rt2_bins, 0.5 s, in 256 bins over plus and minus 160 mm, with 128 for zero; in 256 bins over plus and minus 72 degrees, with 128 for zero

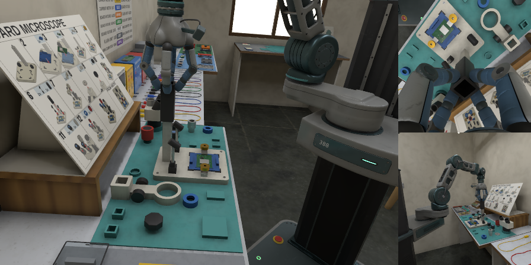R 454 -325 1021, 0 -1 -100, 71 -70 1, 29, tips 0 -23 157, 24 0 157, 0 25 157, -25 0 157. Base. Camera 868 204 1215, -64 -63 -43, -72 69 7

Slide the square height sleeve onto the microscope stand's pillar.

0 128 128 74 128 128 128 233 128 129 128 129 128 128 128 128 128 127 128 128 128 128 128
